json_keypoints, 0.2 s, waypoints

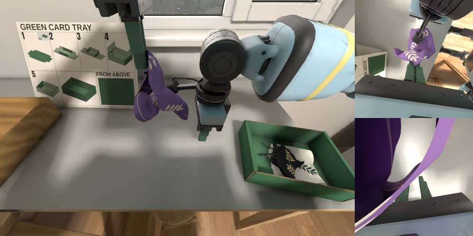R 477 -68 849, 0 3 -100, 100 1 0, 26. L 493 67 1043, -2 0 -100, -100 0 2, 2. Base. Head 0 46. Camera 243 0 1147, 70 0 -72, 0 -100 0
{"right": {"points": [476.6, -71.2, 969.2, 454.2, -68.3, 849.1, 499.7, -68.0, 849.3]}, "left": {"points": [494.8, 67.1, 1162.8, 481.9, 66.7, 1043.0, 503.7, 66.8, 1042.6]}, "base": [0.0, 0.0, 0.000], "head": [-0.001, 0.799]}

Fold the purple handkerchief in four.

{"right": {"points": [481.6, -78.6, 969.5, 458.1, -66.3, 850.0, 505.8, -65.9, 850.2]}, "left": {"points": [494.9, 74.0, 1160.7, 482.8, 73.7, 1040.9, 502.8, 73.8, 1040.6]}, "base": [0.0, -0.1, 0.000]}
